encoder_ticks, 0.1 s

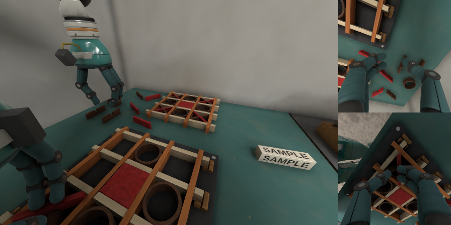R joints 97 -1 -81 91 82 -84 81, 239 187 880, 0 1 -100, 86 51 1, 12, tips 0 -16 145, 12 13 146, -12 12 145. L joints 99 67 -98 101 99 -69 -35, 471 248 922, 1 1 -100, -6 100 1, 33, tips 0 25 145, 12 -25 147, -12 -25 147. Torso joints 480. Base. Head 10 30. Camera 197 15 1060, 85 15 -50, 17 -99 0
3152,2031,1127,3084,2983,1097,2971,12,0,-16,145,12,13,146,-12,12,145,3178,2814,928,3199,3177,1263,1644,33,0,25,145,12,-25,147,-12,-25,147,480,0,0,2048,2159,2390

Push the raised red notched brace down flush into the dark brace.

3144,2027,1118,3078,2977,1104,2968,15,0,-16,145,12,15,147,-12,16,147,3179,2815,929,3199,3177,1263,1643,33,0,26,145,12,-25,147,-12,-25,146,480,0,0,2048,2159,2390
